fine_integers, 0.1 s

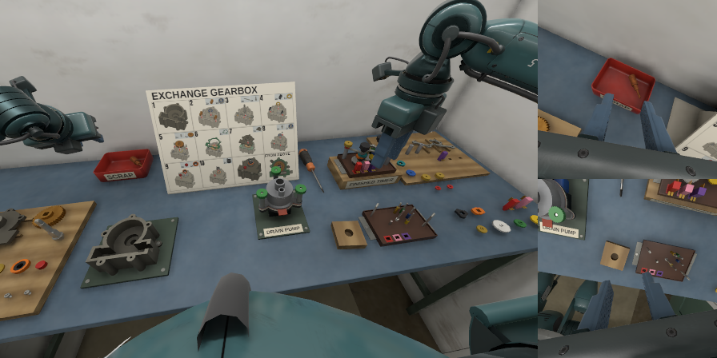R 398 -289 1097, 0 0 -100, 42 -91 -1, 38. L 613 369 1058, 70 17 -69, 25 -97 1, 36. Base. Head -9 45. Camera 110 -12 1357, 70 -11 -70, -15 -99 0
39767,-28912,109715,-30631,-6734,47,3827,61334,36884,105764,-27853,-3544,-11940,3577,0,0,0,-1489,7797

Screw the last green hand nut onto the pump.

39794,-28912,109703,-30633,-6737,45,3827,61267,36887,105989,-27875,-3541,-11903,3577,-6,-3,0,-1491,7797
